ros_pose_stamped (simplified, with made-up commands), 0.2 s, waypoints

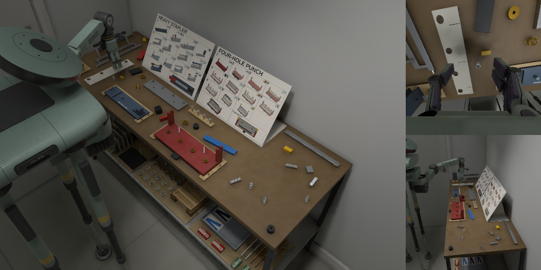R 637 515 97, 3 2 -100, -18 -98 -2, 81. Base. Camera -123 -926 1201, 48 49 -73, 71 -70 0
pose: {position: {x: 0.6365, y: 0.5151, z: 0.0974}, orientation: {x: -0.996, y: 0.090, z: -0.015, w: 0.011}}
gripper: {position: 0.0807}
base: {forward: 0.0000, left: 0.0000, turn_left: 0.000}

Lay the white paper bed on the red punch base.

pose: {position: {x: 0.6453, y: 0.5555, z: 0.0794}, orientation: {x: -0.999, y: 0.038, z: -0.012, w: 0.014}}
base: {forward: -0.0001, left: -0.0002, turn_left: 0.000}
